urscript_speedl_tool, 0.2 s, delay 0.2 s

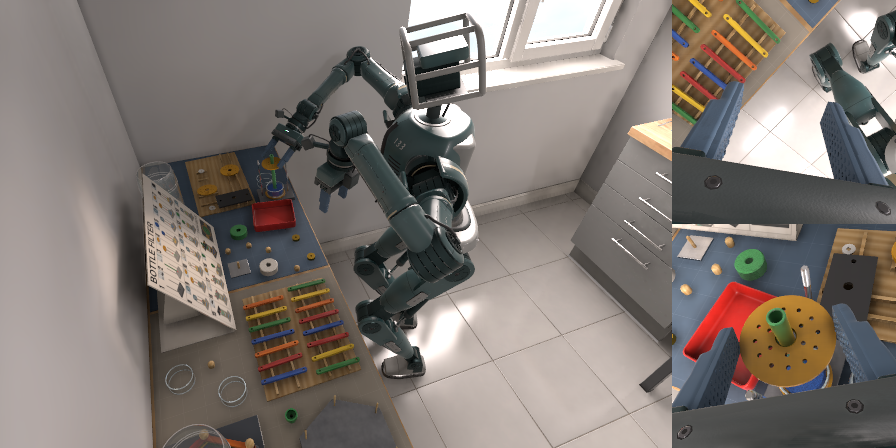R -202 819 1175, -55 57 -61, -74 1 67, 70. L 4 637 754, -13 99 11, 64 0 77, 59. Base. Camera 979, 1 69 72, 100 -2 0

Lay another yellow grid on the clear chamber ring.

speedl(in_tool([-0.124, 0.001, 0.086, 0.00, 0.00, 0.00]), a=5) # right
rq_move(99) # right
speedl(in_tool([0.000, 0.000, 0.000, 0.00, 0.00, 0.00]), a=5) # left
rq_move(119) # left
set_base([0.000, 0.000, 0.00])
